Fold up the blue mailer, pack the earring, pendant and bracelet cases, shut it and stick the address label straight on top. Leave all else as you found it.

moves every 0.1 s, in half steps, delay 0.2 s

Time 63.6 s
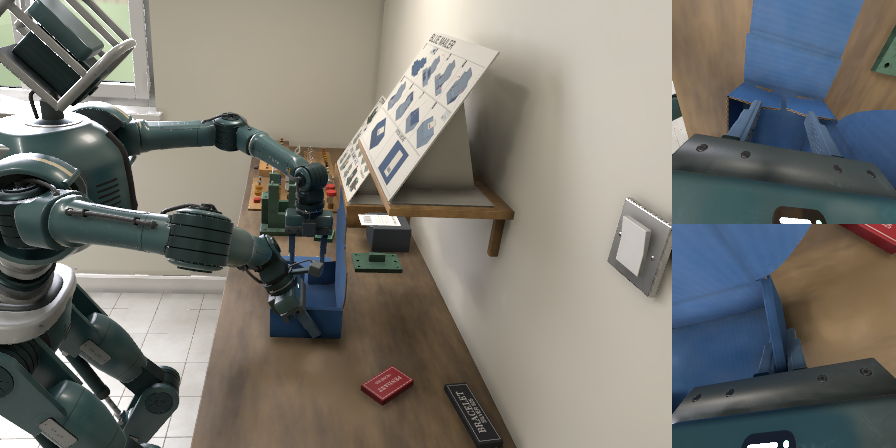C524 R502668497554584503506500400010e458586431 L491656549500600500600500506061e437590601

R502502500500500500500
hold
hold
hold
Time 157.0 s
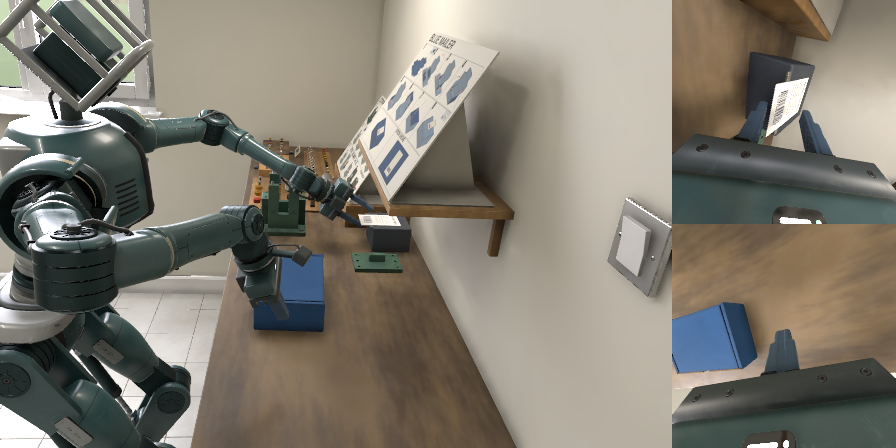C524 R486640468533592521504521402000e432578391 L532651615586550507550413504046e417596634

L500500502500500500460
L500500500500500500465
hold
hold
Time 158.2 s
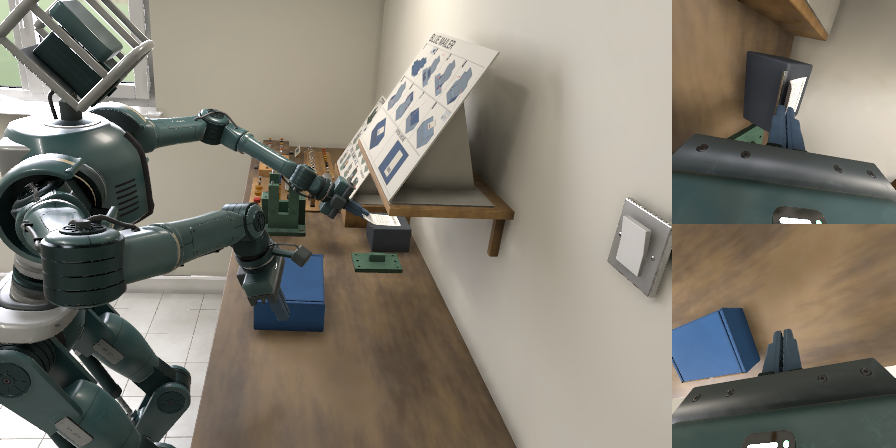C524 R487640469533593515490520402006e434577392 L532649615586550507550413504000e417596634

R510504530497570520500 L520416487e514446490
R512502530499570518500 L510416471e507442491
R512502530504570517500 L480442442
R511502532506570517500 L449480420
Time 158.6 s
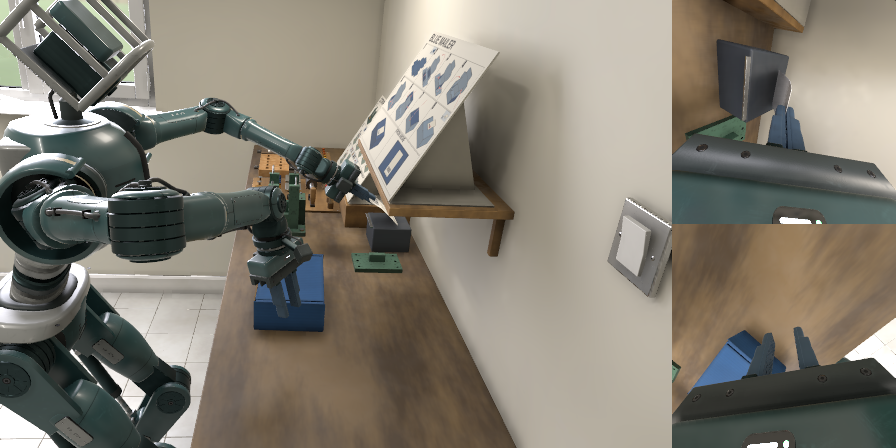C524 R489641475523597498442512420028e448570406 L536634613586550507550413504000e418588633

R513502532508570517500 L435496409
R512502530508568515500 L433500407
R508502526512568514500e513500522 L433502407
R507500519513564510500 L431502405500502502500
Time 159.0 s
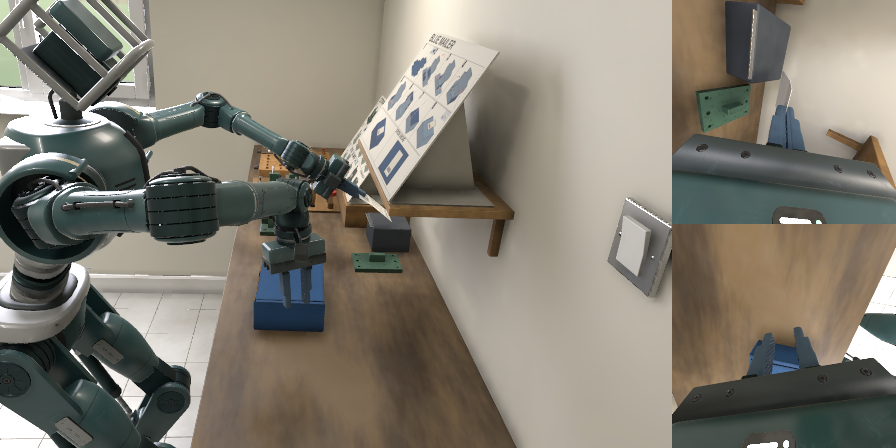C524 R492641482508600494409505460028e456569418 L525629597586550507550413504000e416584634

R506500511507540505500 L436502403e520494485
L442504400500502500500
R500500500500502500500 L449504395
L455504394500502500500
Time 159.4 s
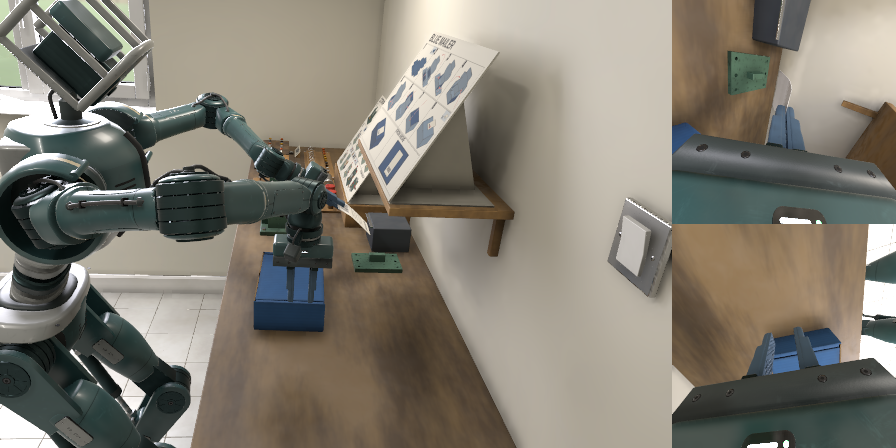C524 R493641486500600500400500496028e458569421 L511630576586550506550414503000e418584633

L457506394
L457506394500502500500e562502437
L455508396502502500500e564502425
L449512397502502500500e561510420
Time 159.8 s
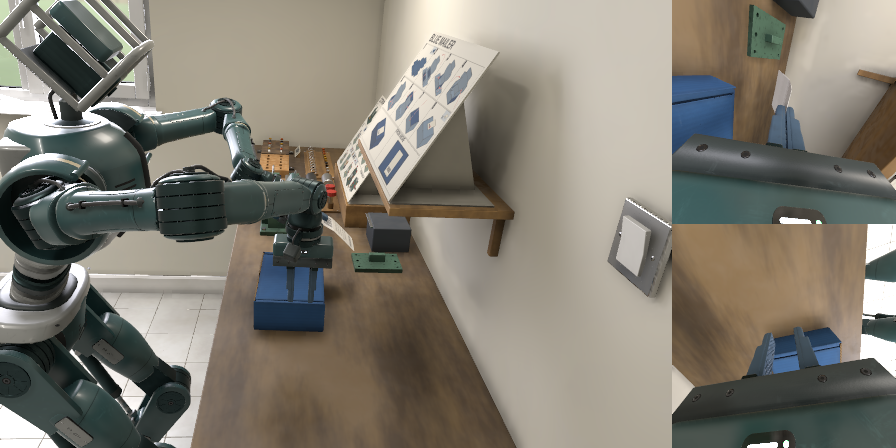C524 R493641485500600500400500496028e458569421 L500630554586550505550413503000e429585624

L444516403500502500500e555516417
Re500502498 L439518406500502500500e548516412
L447512421e539496413
L460514443e527478427
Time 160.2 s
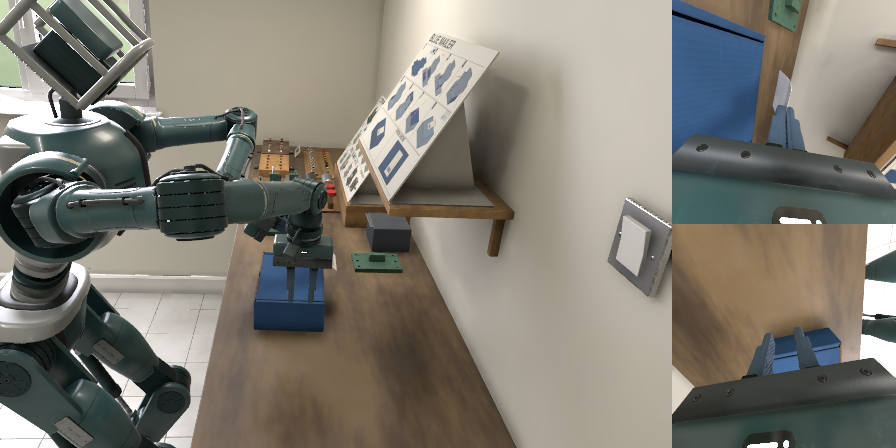C524 R493641485500600500400500496028e458569421 L489633533587550504550413503000e442587607

L482502471e513474455
Le504488484
hold
hold
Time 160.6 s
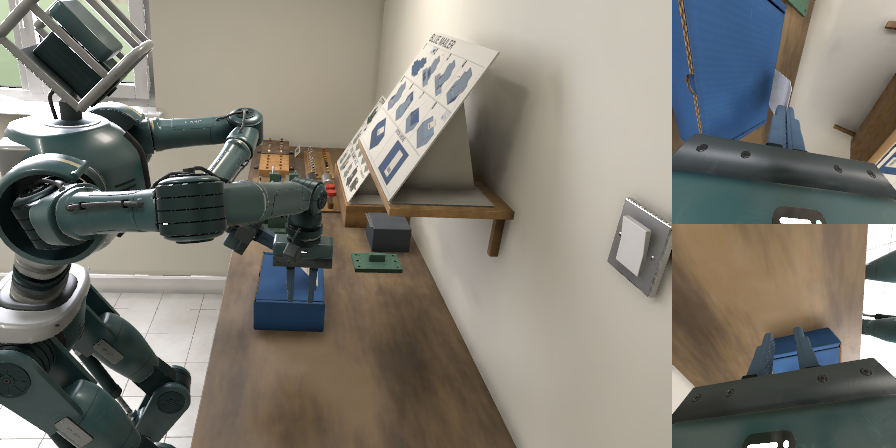C524 R493641485500600500400500496028e458570421 L481635522587550504550413502000e448585592

hold
hold
hold
hold
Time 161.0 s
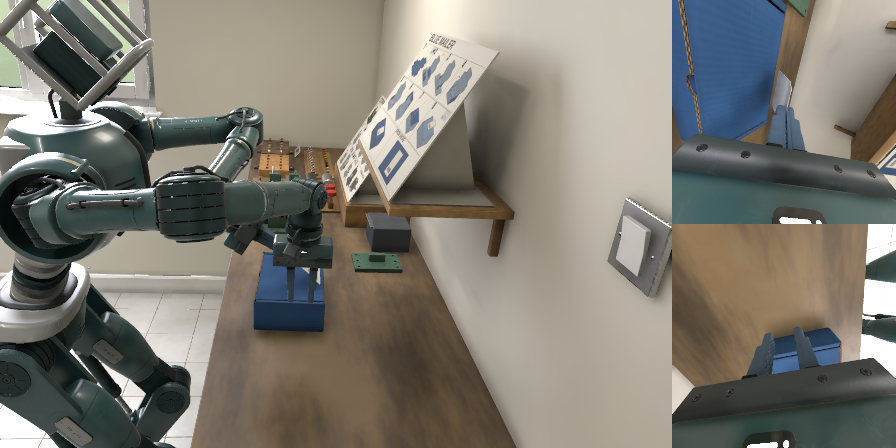C524 R493641485500600500400500496028e458569421 L481635523586550504550413502000e448584592

hold
L500500502
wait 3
L494508497e501500490
L490514497e503494482
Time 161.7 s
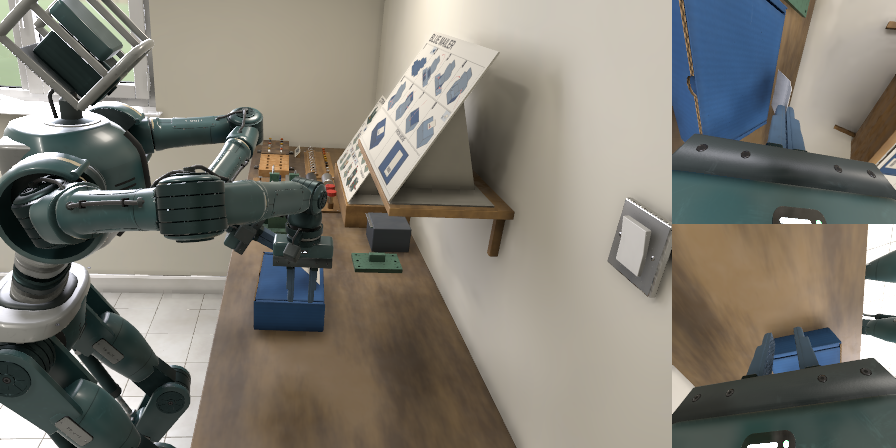C524 R493641485500600500400500496028e458569421 L481635523586550504550414502000e448584592

L490516497e503492482
R499500504 L492514499e502490484
R500500528 L490518499e504492488
R498498556 L488518498e503494480
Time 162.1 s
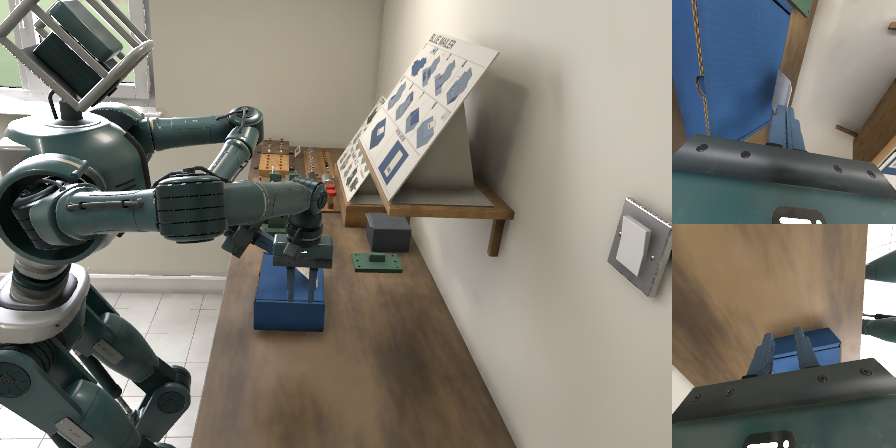C524 R493641485500600500400500496028e458570421 L480637522586550504550413502000e448583590

R496498580 L486522500e503496480
R496496594 L484526500e504502484
R497498601 L486528500e504514486
R497506601 L488530500e504518486
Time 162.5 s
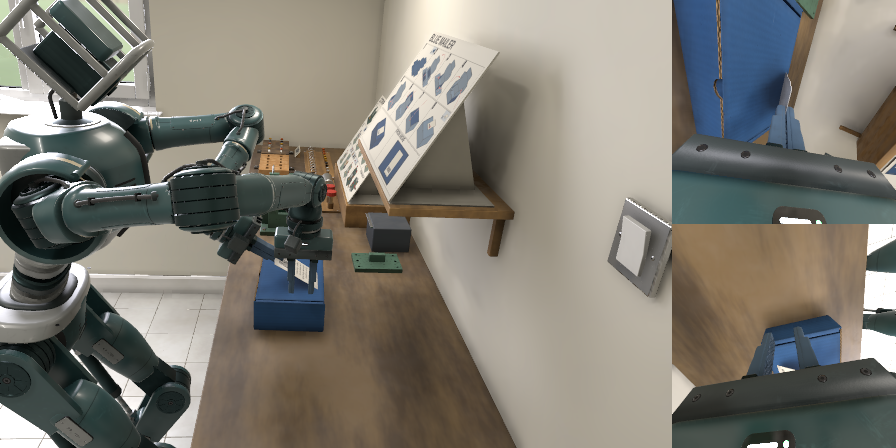C524 R492641496500600500400500496028e461569430 L477641522586550504550414502000e449582586

R494522596 L492530501500500498500
R491538588 L494528499
R494550556 L496522499
R498552526 L498516500
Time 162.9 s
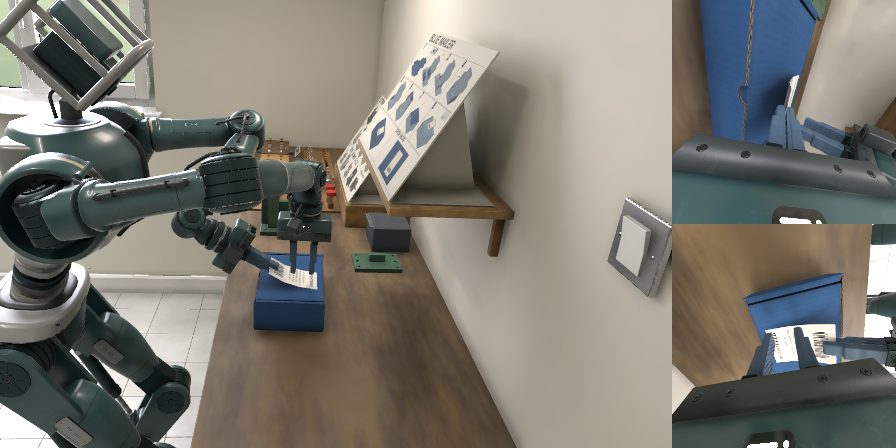C524 R491643518500600499400500496028e466570449 L475648522587550503550413502000e450585583

R501546504 L500506500
R500536500 L502500500500500502514
R498524498 L502496500
hold
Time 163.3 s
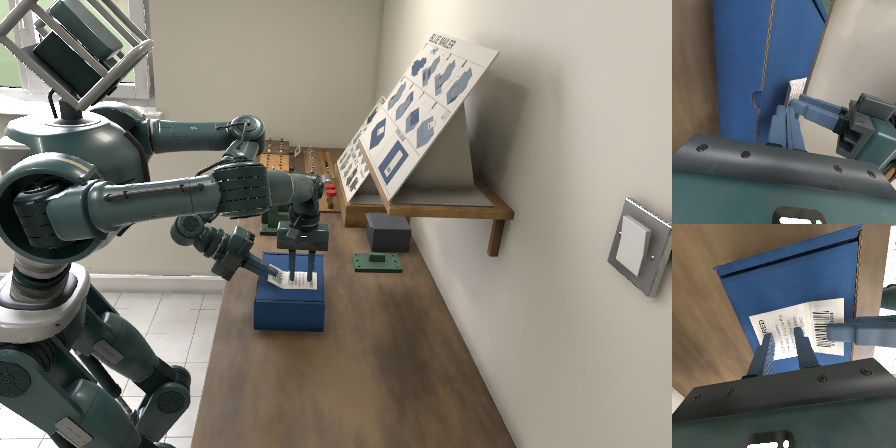C524 R490653525500600500400500496028e468576457 L474651522587550504550413502000e450587583

hold
hold
hold
hold
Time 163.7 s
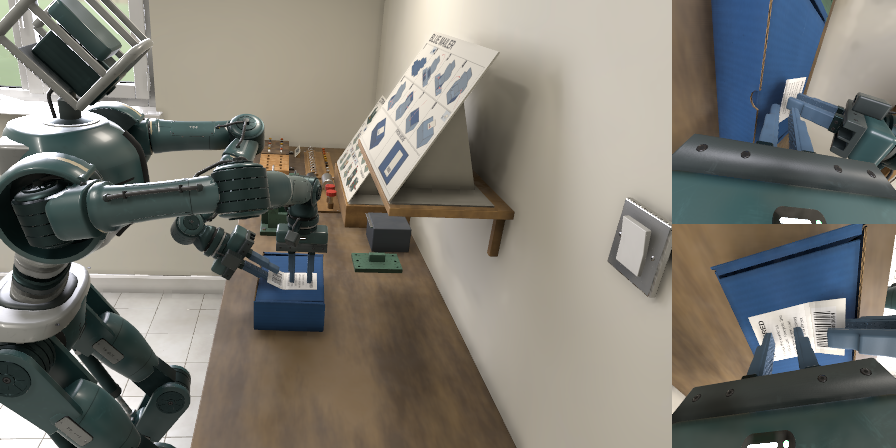C524 R490653525502600500400502496028e468576457 L474651522586550503550414502014e450587583

hold
L504502501
hold
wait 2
L492492501e500482488
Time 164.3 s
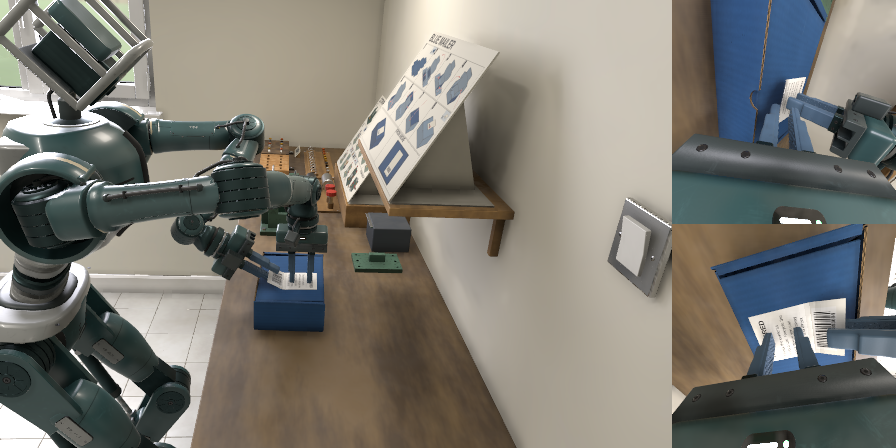C524 R490653525502600500400502496028e468576457 L474651522586550503550413502014e450587583

L478484499e500464474
Re501506504 L462472498e497448463
R498518498 L451468501500500502515e495442463
R492504499 L456468522499500510500e489446506
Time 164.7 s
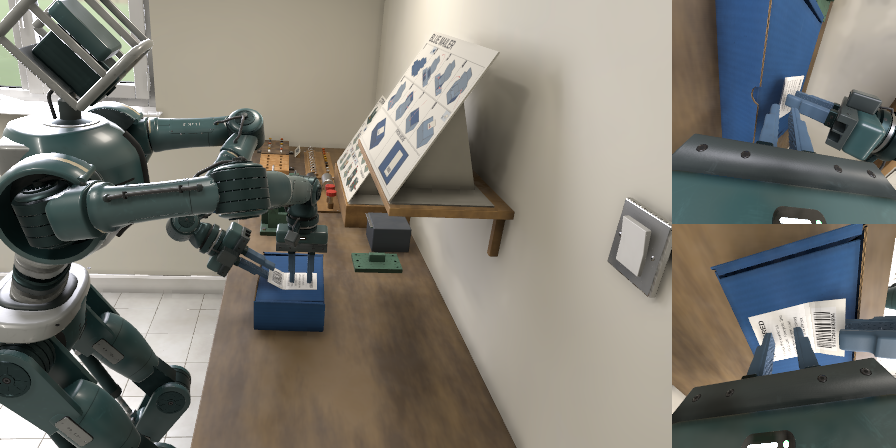C524 R490653525502600500400502496028e468576457 L471648522586550503550414502014e450583581

R482490497 L469474548499498522526e480454564
R458490498 L481474576498498528500e463452612
R444496498 L486470591498500530523
R456514497 L506474596498500530500
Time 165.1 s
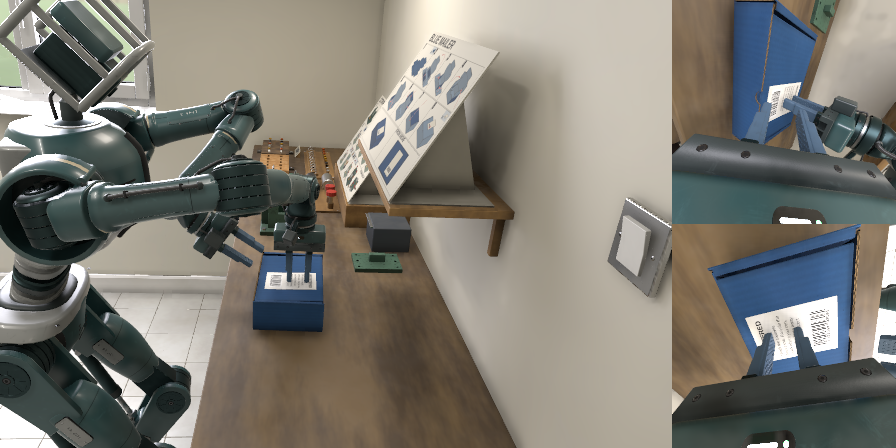C524 R488652525501600500400501496028e468575457 L463642529581559504559419503040e448572583

R484526498 L526478595498500530520
R500522500 L536482594498500530500e397478620
L537482590496500528513e401486592
R500518498 L535486578498500528500
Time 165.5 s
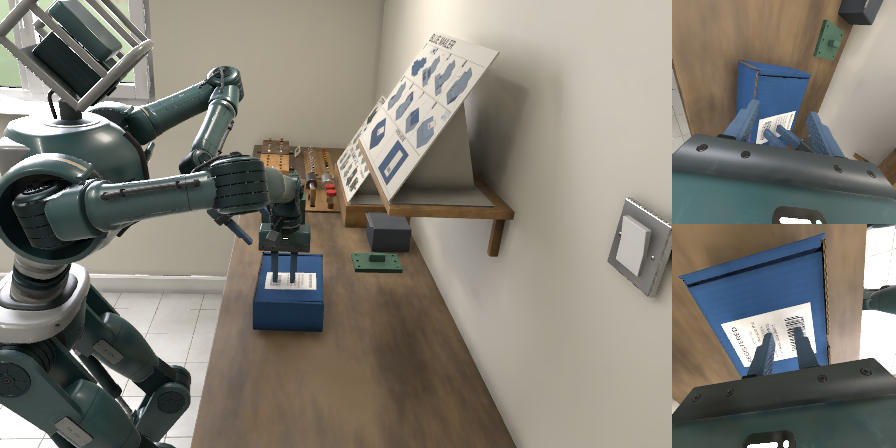C524 R481654525501600500400501496028e467573455 L465636549566575503575434503071e431563613

L524490556498500526500
L516492529498500516500
L507498509499500506500
hold
